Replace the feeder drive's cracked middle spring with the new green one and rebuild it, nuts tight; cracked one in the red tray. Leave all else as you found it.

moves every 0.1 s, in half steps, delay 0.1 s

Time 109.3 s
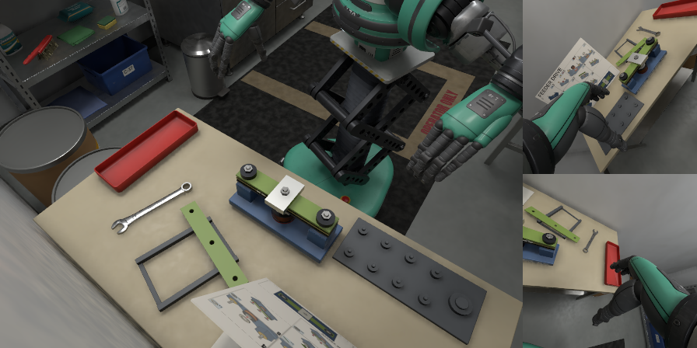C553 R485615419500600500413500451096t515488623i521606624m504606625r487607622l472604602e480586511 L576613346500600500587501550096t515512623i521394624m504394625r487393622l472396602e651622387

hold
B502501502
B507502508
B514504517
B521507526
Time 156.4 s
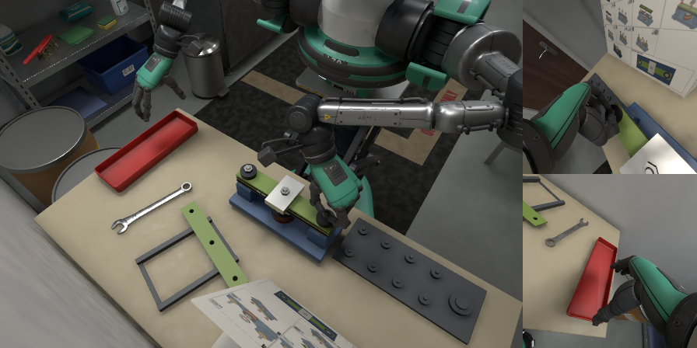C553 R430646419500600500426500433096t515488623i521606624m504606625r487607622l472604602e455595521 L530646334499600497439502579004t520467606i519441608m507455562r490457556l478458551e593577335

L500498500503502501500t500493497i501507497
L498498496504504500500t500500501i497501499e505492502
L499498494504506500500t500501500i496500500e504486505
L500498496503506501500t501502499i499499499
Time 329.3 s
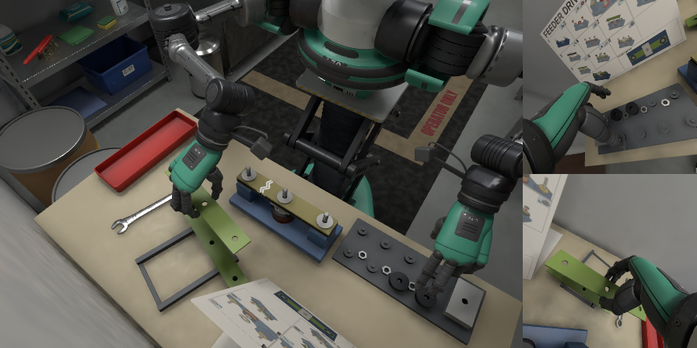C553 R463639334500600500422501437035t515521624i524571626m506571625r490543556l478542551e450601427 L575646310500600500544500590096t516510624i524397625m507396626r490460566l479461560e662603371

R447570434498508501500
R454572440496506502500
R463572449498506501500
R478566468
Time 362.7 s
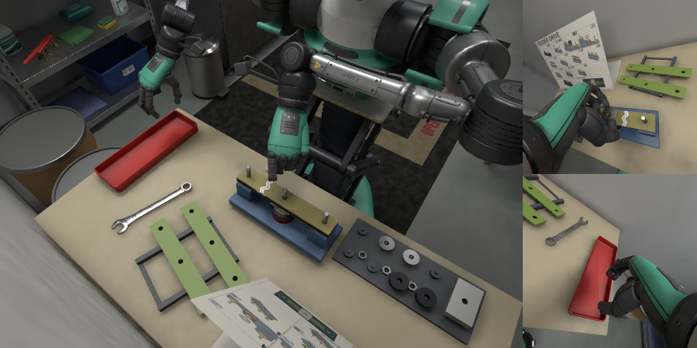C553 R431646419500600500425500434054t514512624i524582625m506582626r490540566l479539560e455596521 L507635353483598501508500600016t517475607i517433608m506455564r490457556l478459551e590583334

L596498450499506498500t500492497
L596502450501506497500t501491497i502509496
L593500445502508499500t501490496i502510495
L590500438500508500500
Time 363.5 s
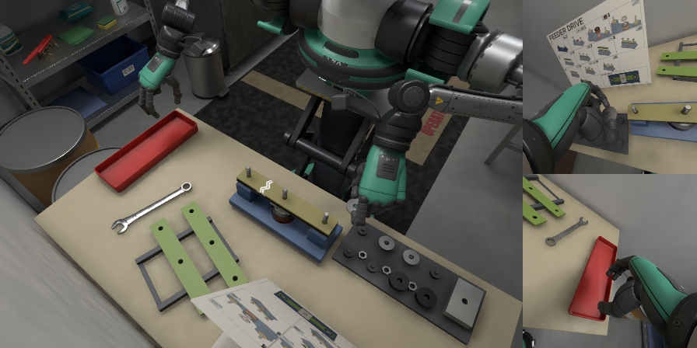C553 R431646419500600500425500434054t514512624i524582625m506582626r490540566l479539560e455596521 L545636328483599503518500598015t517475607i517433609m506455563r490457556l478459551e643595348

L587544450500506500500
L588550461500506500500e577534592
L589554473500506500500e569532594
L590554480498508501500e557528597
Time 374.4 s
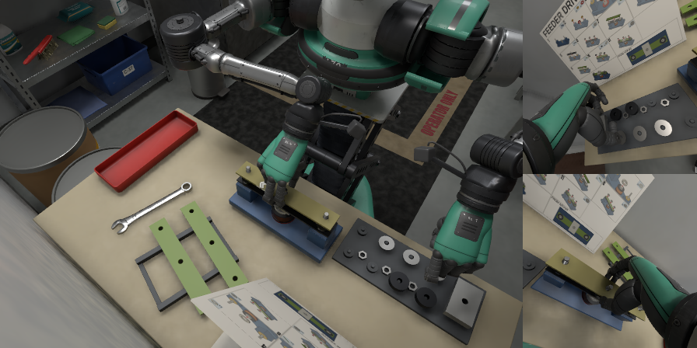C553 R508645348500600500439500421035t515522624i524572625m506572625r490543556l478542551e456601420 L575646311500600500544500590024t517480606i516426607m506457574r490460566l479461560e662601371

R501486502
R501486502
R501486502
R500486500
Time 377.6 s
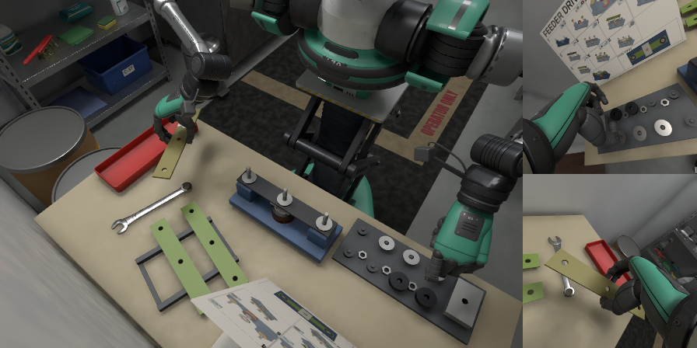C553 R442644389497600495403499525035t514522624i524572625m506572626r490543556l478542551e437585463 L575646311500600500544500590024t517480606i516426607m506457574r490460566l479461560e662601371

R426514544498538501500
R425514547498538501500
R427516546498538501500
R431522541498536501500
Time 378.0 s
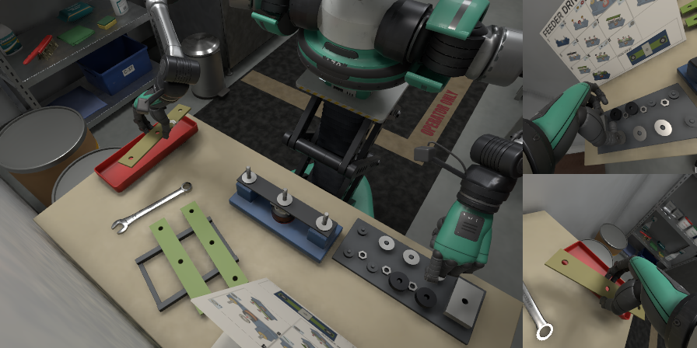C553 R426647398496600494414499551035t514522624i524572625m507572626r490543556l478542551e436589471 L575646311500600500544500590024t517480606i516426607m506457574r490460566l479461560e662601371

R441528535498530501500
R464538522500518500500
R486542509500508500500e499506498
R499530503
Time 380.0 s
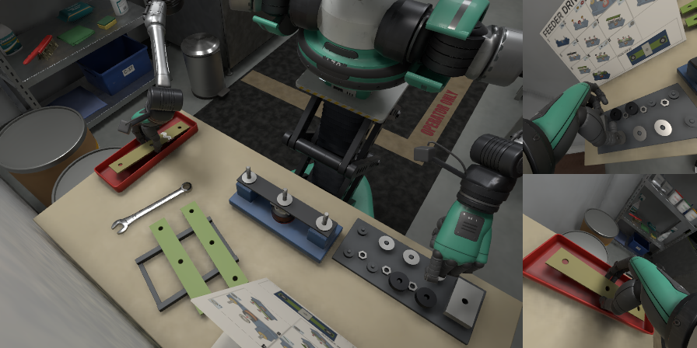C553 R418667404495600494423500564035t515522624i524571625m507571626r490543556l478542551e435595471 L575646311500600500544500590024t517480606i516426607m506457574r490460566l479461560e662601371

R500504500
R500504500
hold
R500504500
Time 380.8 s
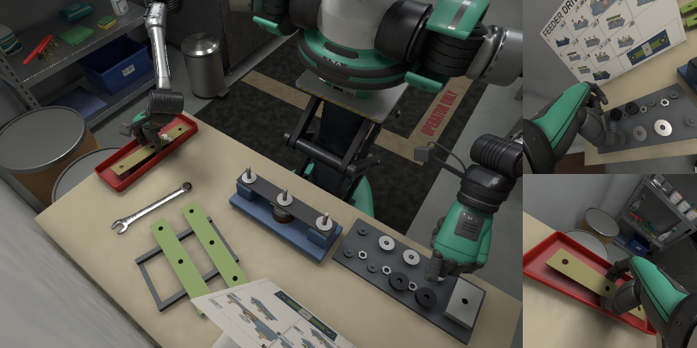C553 R418669404495600494423500564035t515522624i524571625m507571626r490543556l478542551e435596471 L575646311500600500544500590024t517480606i516426607m506457574r490460566l479461560e662601371

hold
R500504500
hold
R500498500
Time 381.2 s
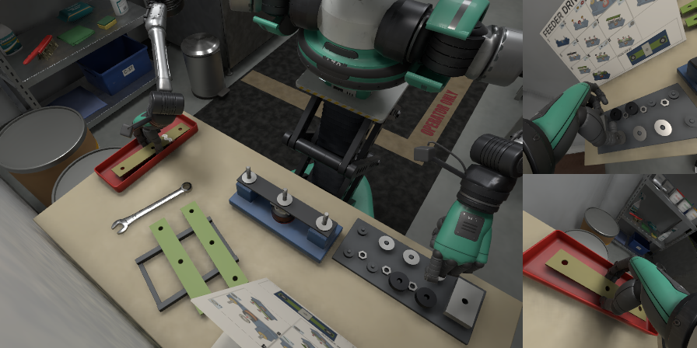C553 R418669404495600494423500564035t515521624i524571625m507571626r490543556l478542551e435596471 L575646311500600500544500590024t517480606i516426607m506457574r490460566l479461560e662601371

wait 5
Rt501516496m500491497
R500500500t500508499i499496499m500496499
Rt500500501i500501500m499500500
Rt500499500m500501500
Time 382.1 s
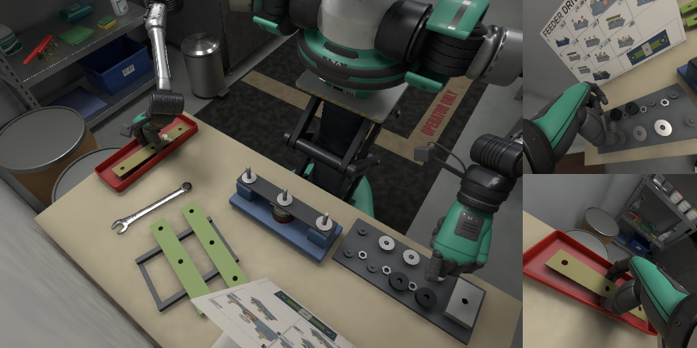C553 R418669404495600494423500564036t515521624i524571625m507571626r490543556l478542551e435596471 L575646311500600500544500590024t517480606i516426607m506457574r490460566l479461560e662601371

R502494499t500499500i500502500m500502500
R504470503t500499499i500502500m500503500
R507444501500498500500t500497500i500503500m500503500
R521440483500488500500t500493500i500508500m500508500r500499502l500499501
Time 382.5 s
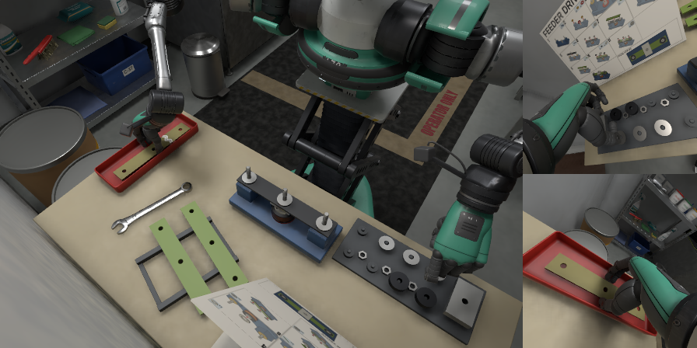C553 R419665404495600494423500564040t515519624i524574625m506574626r490543556l478542551e435594472 L574646311500600500544500590024t517480606i516426607m506457574r490460566l479461560e662601371

R535452457502476499500r500498506l501498505
R545474437502466499500r500498504l501499504
R549492426503462501500r500498506l501499503
R550502423503460501500r500499505l501498503
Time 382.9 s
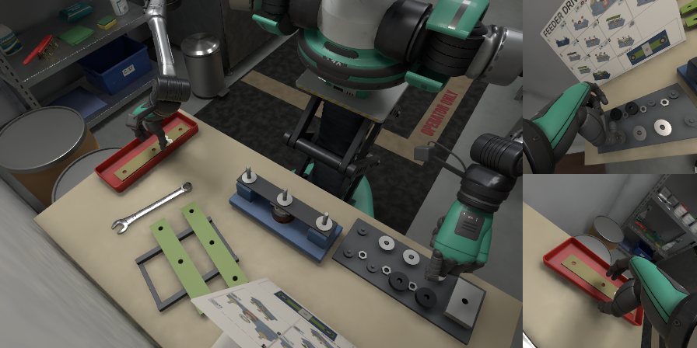C553 R426657394496600494413500549054t515513624i524581625m506581626r490541560l478540555e436592465 L575646311500600500544500590024t517480606i516426607m506457574r490460566l479461560e662601371

R550502423502460499500r500499505
R550500423502460499500r500500502l500499502e512492441
R550500423502460499500r500500502l500500501e516490440
R550502423502460499500r500500501l500501501e517492443
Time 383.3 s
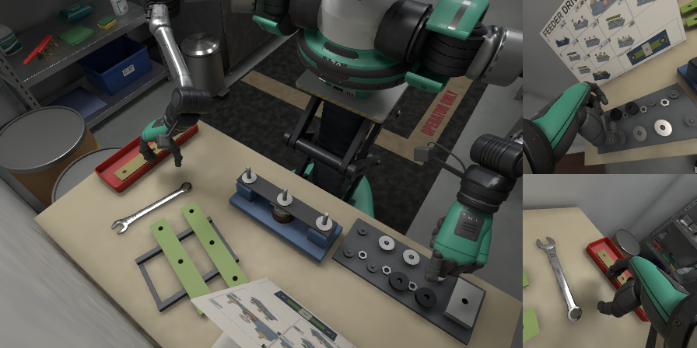C553 R436658380497600495403499525054t515512624i524581625m506581626r490540565l479538558e437591455 L575646311500600500544500590024t517480606i516426607m506457574r490460566l479461560e662601371

R550502423502460499500
R552502422502460499500l500501501
R550502423500460500500
R550502423500462500500
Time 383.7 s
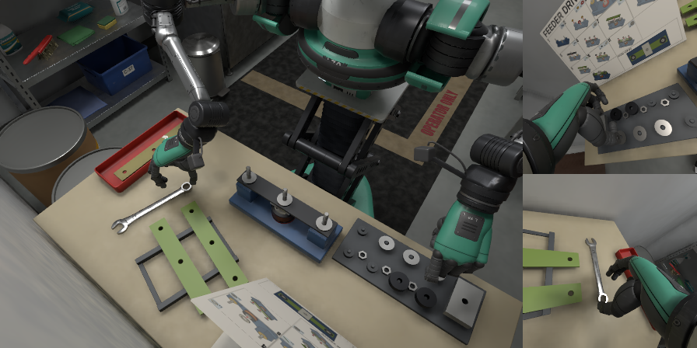C553 R448658361499600497400499493054t515512624i524581625m506581626r490540566l478539559e442590440 L575646311500600500544500590024t517480606i516426607m506457574r490460566l479461560e662601371

R550502423502462499500
R552500422502460499500
R550500423500460500500
R549502426500462500500
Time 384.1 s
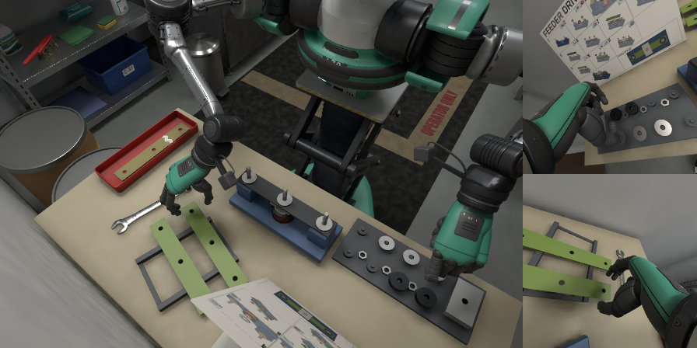C553 R457659347500600499405500469054t515512624i524581625m506581626r490540566l478539559e447590432 L575646311500600500544500590024t517480606i516426607m506457574r490460566l479461560e662601371

R544504430500466500500
R533510449500474500500
R520516468500482500500
R508512485
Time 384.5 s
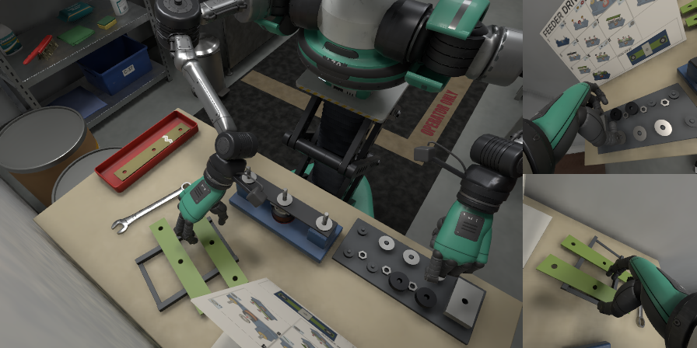C553 R466660333500600501415500447054t515512624i524581625m506581626r490540566l478539559e453592423 L575646311500600500544500590024t517480606i516426607m506457574r490460566l479461560e662601371

hold
hold
R499500503
hold
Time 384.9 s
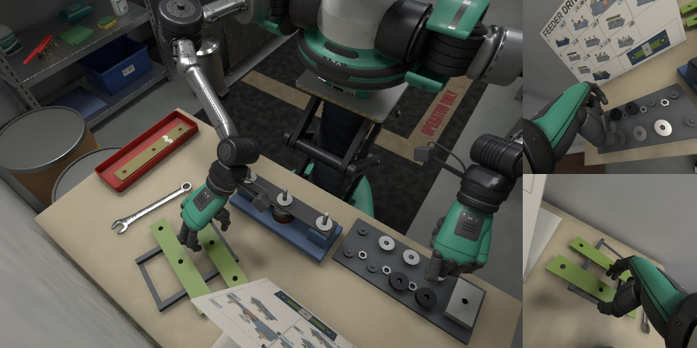C553 R467661331500600500417500444054t515512624i524581625m506581626r490540566l478539559e454593422 L575646311500600500544500590024t517480606i516426607m506457574r490460566l479461560e662601371

hold
R499516498
R500530496499498498500
R501536497
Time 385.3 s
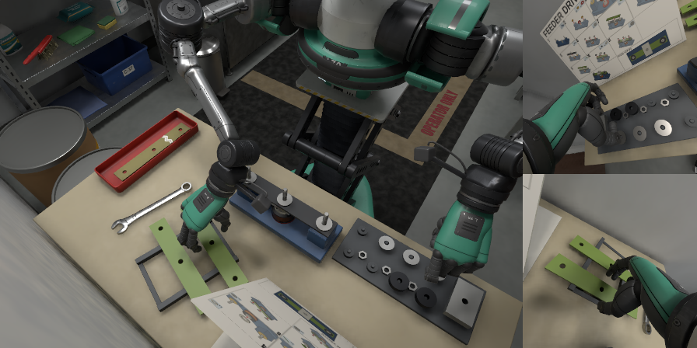C553 R467665331500600500418500443054t515512624i524581625m506581626r490540566l478539559e454595422 L575646311500600500544500590024t517480606i516426607m506457574r490460566l479461560e662601371

R499528498
R500518500
hold
hold
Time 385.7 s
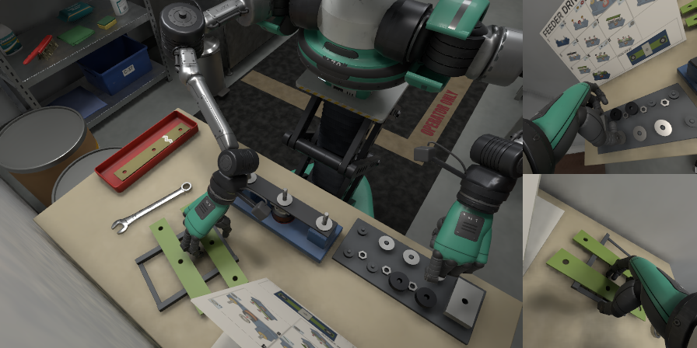C553 R467669331500600500418500443054t515512624i524581625m506581626r490540566l478539559e455597421 L575646311500600500544500590024t517480606i516426607m506457574r490460566l479461560e662601371

hold
Rt500505500i500495500m500494500
hold
Rt500505500i500495500m500494500
Rt500504500i500495500m500494500
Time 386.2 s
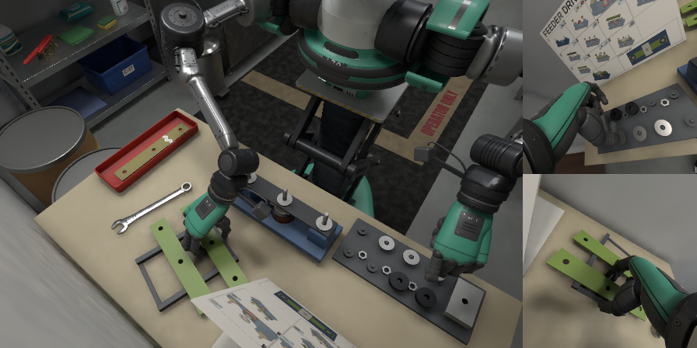C553 R467669331500600500418500443045t515516625i524577625m506576626r490540566l478539559e455597421 L575646311500600500544500590024t517480606i516426607m506457574r490460566l479461560e662601371

Rt500504500i500495500m500494500
Rt500504500i500495500m500494500
Rt500504500i500495500m500497499
Rt500499500i500495500m500499499
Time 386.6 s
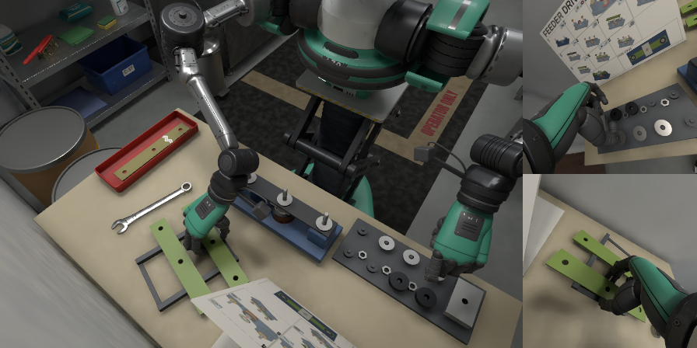C553 R467669331500600500418500443037t515519625i524571626m506571626r490540566l478539559e455597421 L575646311500600500544500590024t517480606i516426607m506457574r490460566l479461560e662601371

Rt500504499i500499500m500497499
Rt501511498i499497499m500494498r500500498l501500499
Rt501519496i499495498m500491497r500500497l501500497
Rt501519496i499493498
Ri499492498m499490497r500500497
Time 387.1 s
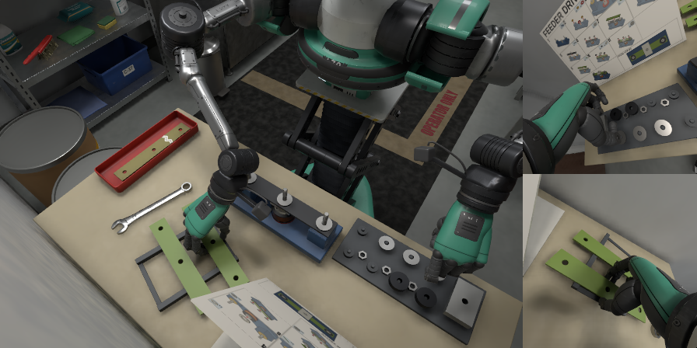C553 R467669331500600500418500443035t515520624i523571625m507570625r490540564l479539557e455597421 L575646311500600500544500590024t517480606i516426607m506457574r490460566l479461560e662601371

Rr500500497l501500498
Rl501501498
Rr500500497l500501498
Rl500500498
R500492500r500501497l500500498
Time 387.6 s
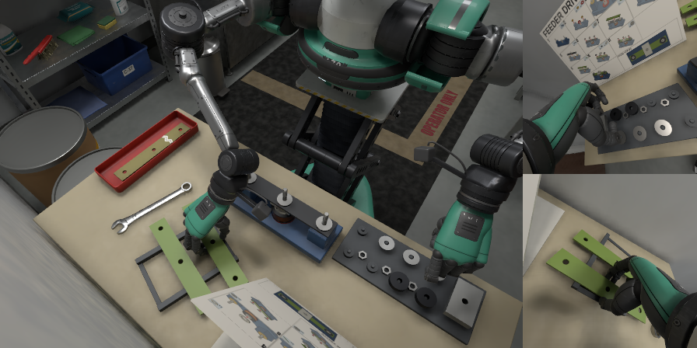C553 R467669331500600500418500443035t515520624i523570625m506570625r490540560l479540554e455597421 L575646311500600500544500590024t517480606i516426607m506457574r490460566l479461560e662601371

R500478500
R500460500
R501444502r499501498l500501499
R508428503500498500500
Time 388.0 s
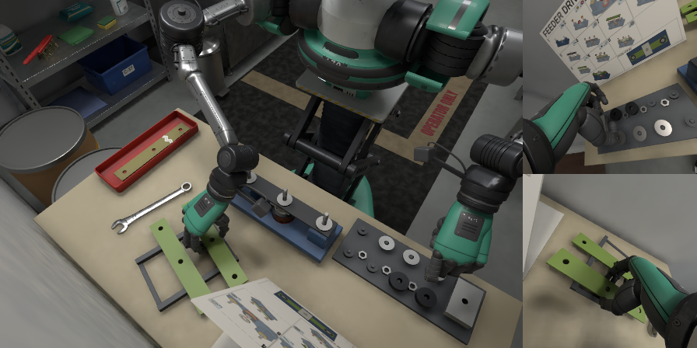C553 R467665331501600500418500443035t515520624i523570625m506570625r490541558l479540552e454595422 L575646311500600500544500590024t517480606i516426607m506457574r490460566l479461560e662601371

R518412505500494500500
R527402511501492502500
R534400515501490502500r500502499l500501499
R547416524500486500500
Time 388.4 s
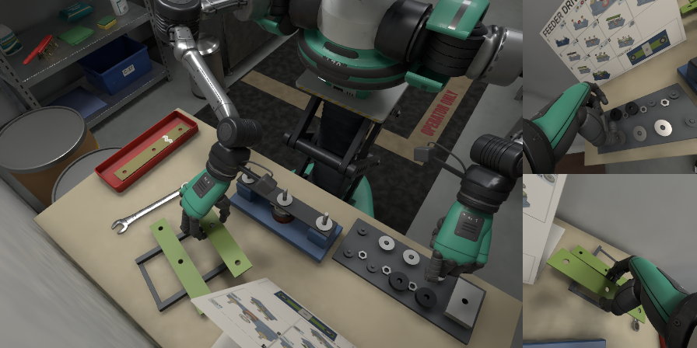C553 R471645332500600500420500439035t515520624i523570625m506570625r490541557l478541552e454584425 L575646311500600500544500590024t517480606i516426607m506457574r490460566l479461560e662601371

R565444540500480500500
R578472554500476500500
R585490562502474499500
R585500553502476499500
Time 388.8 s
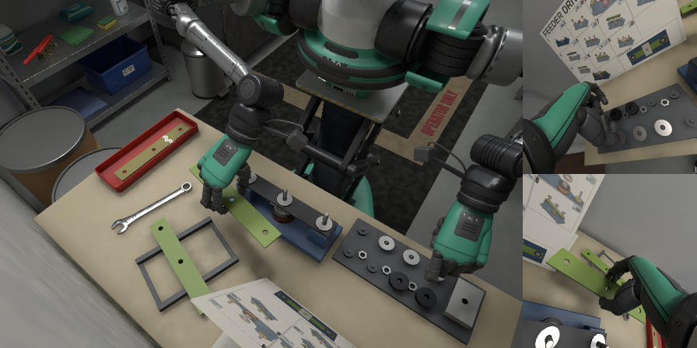C553 R485635341500600499430499428035t515520624i523570625m506570625r490543556l478542551e452580429 L575646311500600500544500590024t517480606i516426607m506457574r490460566l479461560e662601371

R585504530502482499500e514488487
R576508506502488499500
R559508485
R536506478
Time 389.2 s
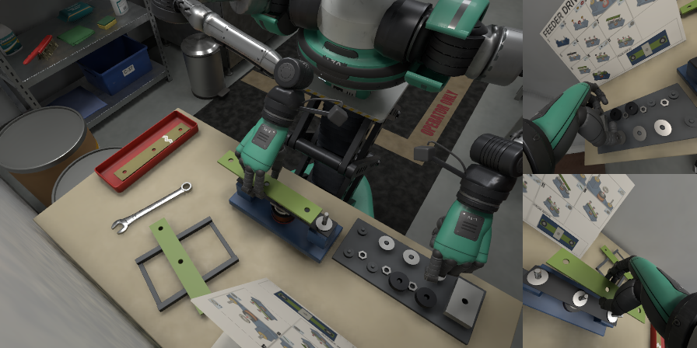C553 R502636346500600500439500421035t515520624i523570625m506570625r490543556l478542551e456578424 L575646311500600500544500590024t517480606i516426607m506457574r490460566l479461560e662601371

hold
hold
hold
hold
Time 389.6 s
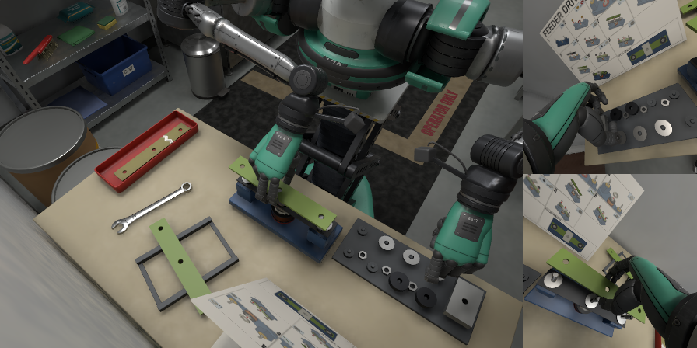C553 R505636343500600500439500421035t515520624i523570625m506570625r490543556l478542551e458578422 L575646311500600500544500590024t517480606i516426607m506457574r490460566l479461560e662601371

R511500510501498502500t500518496
R518502520504496505500
R517508518505496506500
R510512513
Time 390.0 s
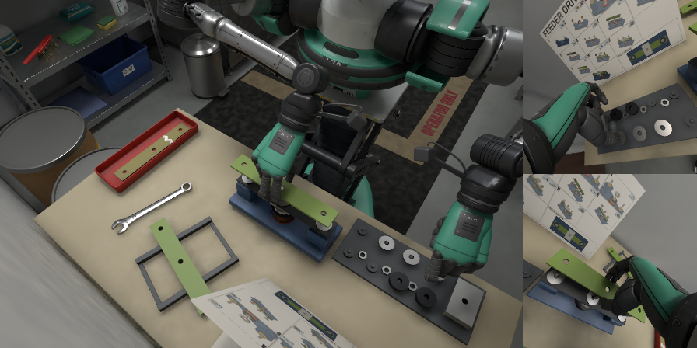C553 R507637346498600502441500420035t515520624i523570625m506570625r490543556l478542551e459578421 L575646311500600500544500590024t517480606i516426607m506457574r490460566l479461560e662601371

R505508506501498502500
hold
R500500500
hold
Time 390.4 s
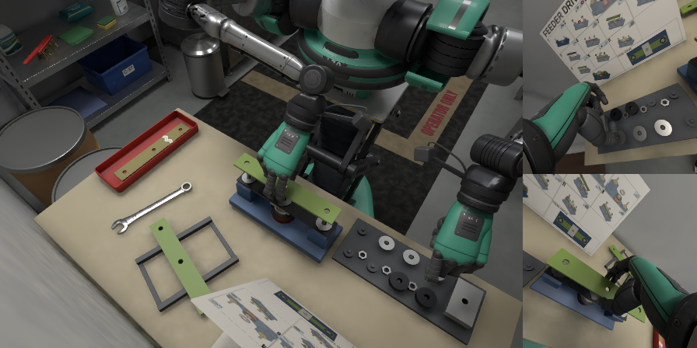C553 R508639347496600503442500419035t515520624i523570625m506570625r490543556l478542551e459578421 L575646311500600500544500590024t517480606i516426607m506457574r490460566l479461560e662601371

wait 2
R500500500501502502500
R500504500501504502500
R500506500501504502500
R500506500
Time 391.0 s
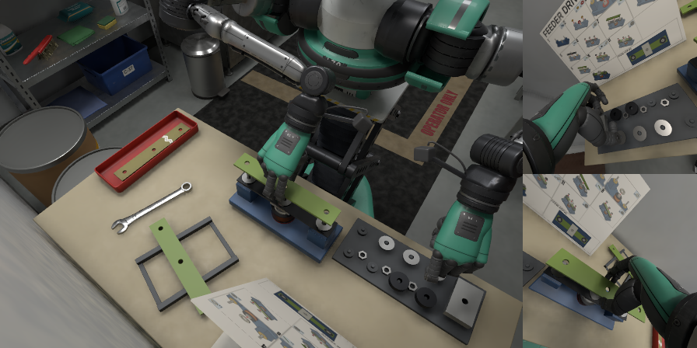C553 R508639347496600503440500420035t515520624i523570625m506570625r490543556l478542551e460578420 L575646311500600500544500590024t517480606i516426607m506457574r490460566l479461560e662601371

R500504500
R500504500
R500504500
R500504500
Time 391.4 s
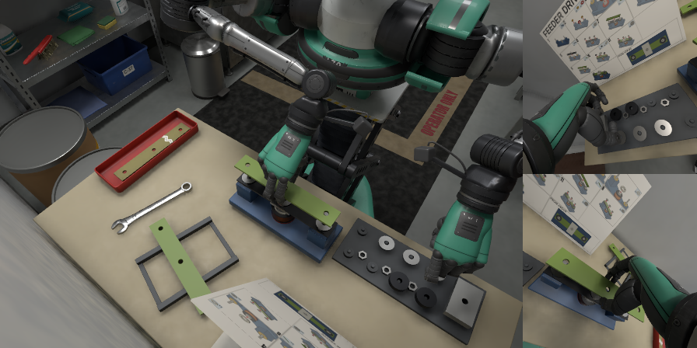C553 R508640347495600504440500420035t514520624i523570625m506570625r490543556l478542551e460579420 L575646311500600500544500590024t517480606i516426607m506457574r490460566l479461560e662601371

R500504500
hold
R498502501
R498502501499500498500
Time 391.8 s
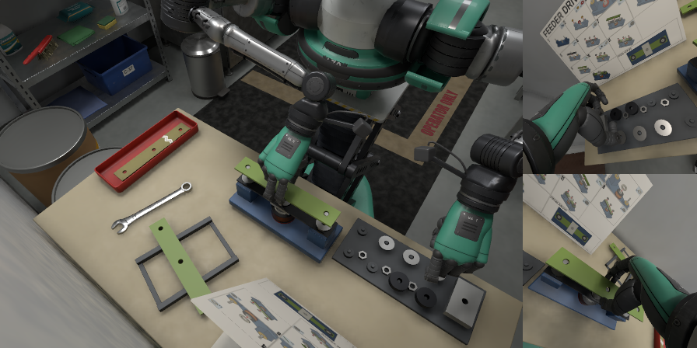C553 R508641347495600504440500420035t514520624i523570625m506570625r490543556l478542551e460579420 L575646311500600500544500590024t517480606i516426607m506457574r490460566l479461560e662601371

R498504501
R498504501496500497500
R498504501496500497500
R498502501498500496500
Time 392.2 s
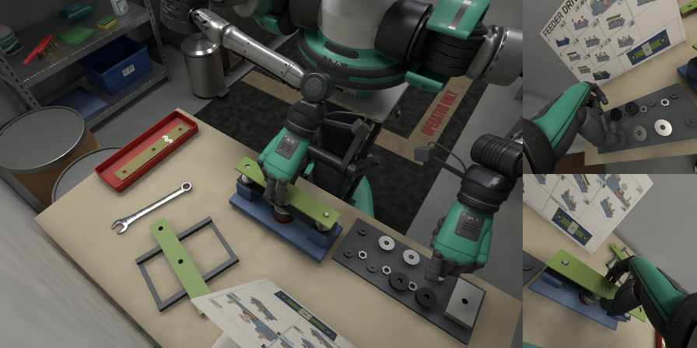C553 R508642347497600502440500420035t514520624i523570625m506570625r490543556l478542551e459580420 L575646311500600500544500590024t517480606i516426607m506457574r490460566l479461560e662601371

R500502500498500496500m500491498
hold
hold
hold
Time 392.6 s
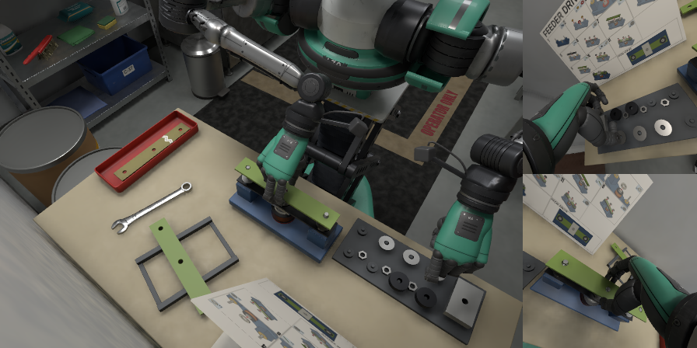C553 R508643347499600501440500420035t514520624i523570625m506570626r490543556l478542551e458580421 L575646311500600500544500590024t517480606i516426607m506457574r490460566l479461560e662601371

hold
R500504500
R500508500
R500510500501500502500
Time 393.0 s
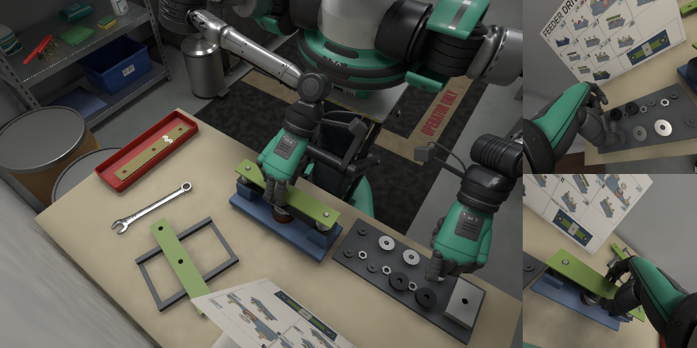C553 R508643347499600501440500420035t514520624i523570625m506570626r490543556l478542551e458581421 L575646311500600500544500590024t517480606i516426607m506457574r490460566l479461560e662601371

R498510501
R498512501
R500512500
R500512500
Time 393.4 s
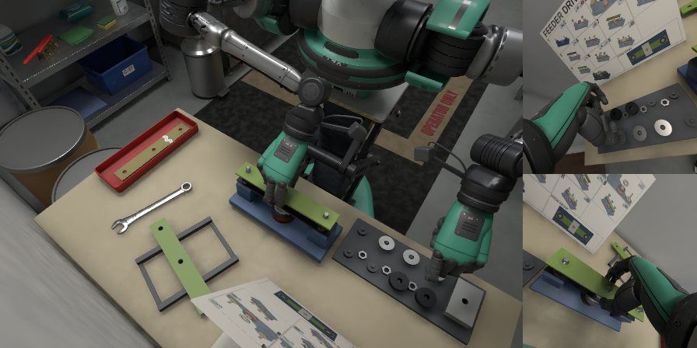C553 R508646347498600501440500420035t514520624i523570625m506570626r490543556l478542551e459582420 L575646311500600500544500590024t517480606i516426607m506457574r490460566l479461560e662601371

R500510500
R498510501
R498510501
R498512501
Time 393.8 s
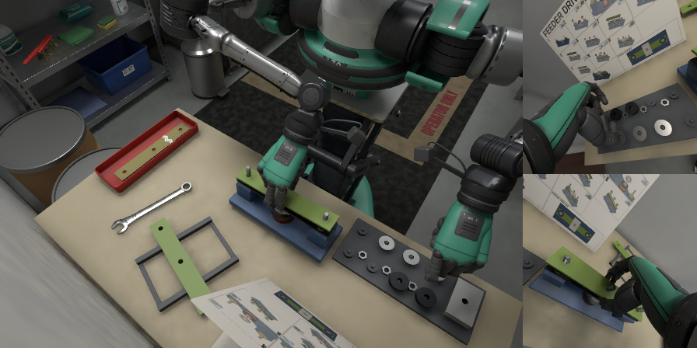C553 R508648347498600501440500420035t514520624i523570625m506570626r490543556l478542551e459583420 L575646311500600500544500590024t517480606i516426607m506457574r490460566l479461560e662601371

R500512500
R500510500
R498506501
R500498500
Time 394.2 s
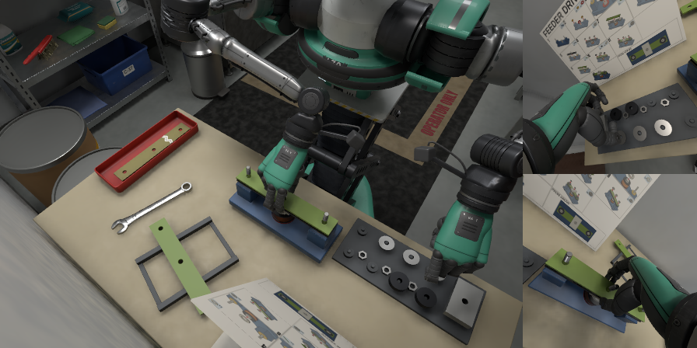C553 R508650347498600501440500420035t514520624i523570625m506570626r490543556l478542551e459583419 L575646311500600500544500590024t517480606i516426607m506457574r490460566l479461560e662601371

R500498500
hold
Rt502518497
hold
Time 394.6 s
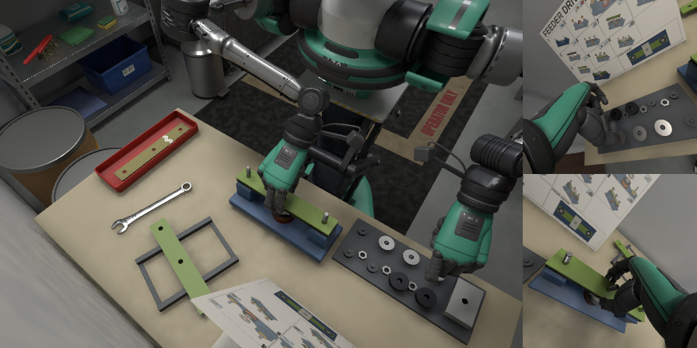C553 R508650347498600501440500420035t515520624i523570625m506570626r490543556l478542551e459583419 L575646311500600500544500590024t517480606i516426607m506457574r490460566l479461560e662601371

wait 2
Lt500500502i500499503m500500502
Lt501505510i500492512m499499514
Lt501516516i503480517m498484536
Lt499527515i503473513m499453547
Lt500526508i506481506m501441536
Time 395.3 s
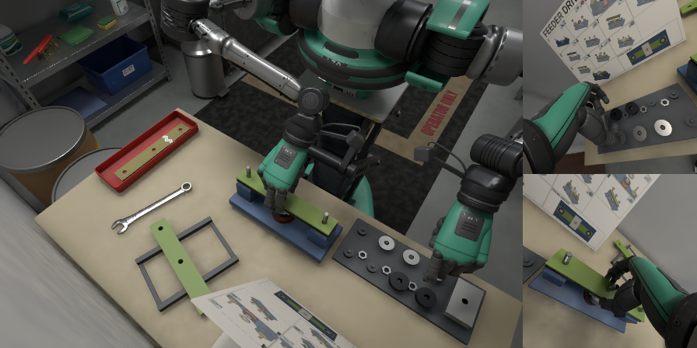C553 R508650347498600501440500420035t515520625i523570625m506570626r490543556l478542551e459583419 L575646311500600500544500590044t518490619i517411623m505451600r490460566l479461560e662601371

Lt499517501i505493500m502459515
Lt499507498i504496499m502476501
hold
Rt502517496i500493499 Lt499500500i501499500m500499500
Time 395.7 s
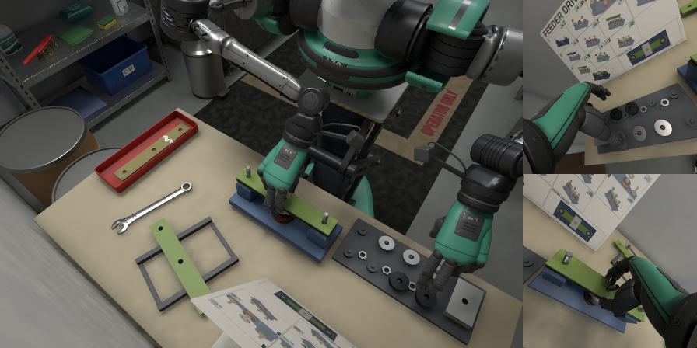C553 R508650347498600501440500420035t515520625i523570625m506570626r490543556l478542551e459583419 L575646311500600500544500590096t516511623i523397625m506400626r490460566l479461560e662601371

Rt501508499i500497500m500496499 L510506502500498500500t499495501i500510501m500510500
Rt500499500i499500500m500500501 L527518505500494500500t499489501i500512501m500512500
Ri500501500m500501500 L541526507500490500500t500484501i500512500m500512500
Rt500499500i500502500m500502500 L545528507500490500500t500487500i500510500m500512500
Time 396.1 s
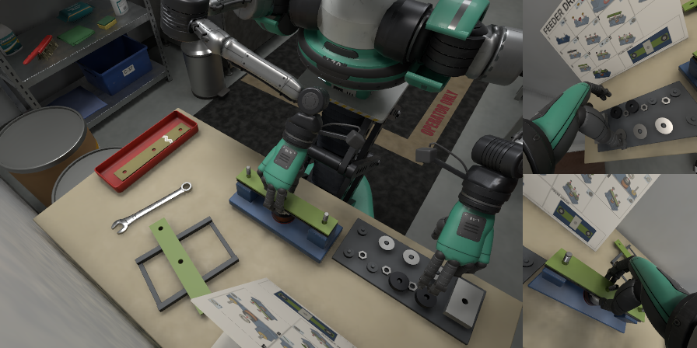C553 R508650347498600501440500420037t515518625i523571625m507571627r490543556l478542551e459583419 L578649311500600500541500591084t515504624i523405626m506405625r490460566l479461560e664601376

R500482500499500498500t500499500i500502500m500502499 L543530506500490500500t500488500i500511500m500512500
R498454501t500497500i500503500m500504500 L537532507500492500500t500487500i500511500m500512500
R484434514499502498500t500493500i500509500m500510499r500499502l500499501 L525538506500494500500t500494500i500509500m500505500
R465432534496504497500t500494500i500507500r500498506l501498505 L512542503t500496500i500505500m500505500
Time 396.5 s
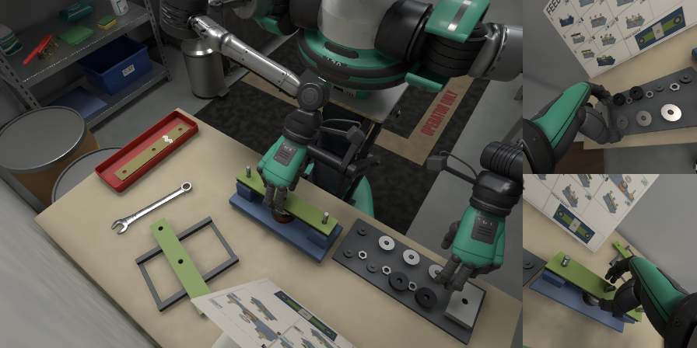C553 R508644347499600501440500420043t515516625i523574625m507574626r490543556l478542551e457580422 L586656312500600500535500594054t515488624i523419626m506420625r490460566l479461560e667601383

R443450553498504496500t500497500i500506500m500506499r500498504l500498504 L505532502t500497500i500503500m500502500
R426474568500506500500r500497504l501498506 L499514503t500498500
R419490576500506500500r500498504 Lt500491499i500505499m500505499r500500498l500500498
R420494578500506500500l501500504 Lt500499500i500501500m500501500r500500501l500501500
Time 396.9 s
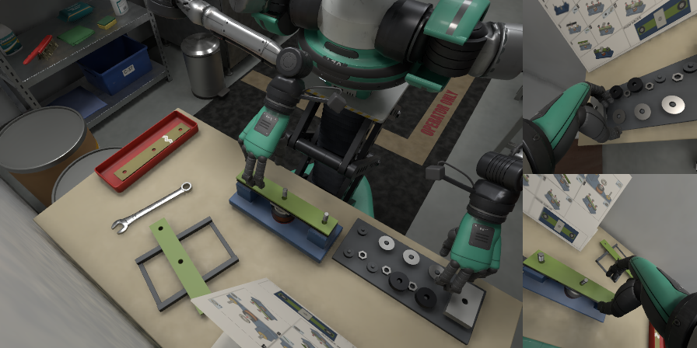C553 R495635359500600499437499423054t514512625i523581625m507582625r490540561l478539556e446578439 L587661313500600500534500594047t515485624i523423626m506422625r490460566l479461560e667601383

R420496578502506499500l500500502 L500500500i500499500m500499500r500500501l500500501
R419500576503506501500r500501502 Lr500500501l500500501
R419508576503506501500 Lt500501500m500499500
R419514576500506500500
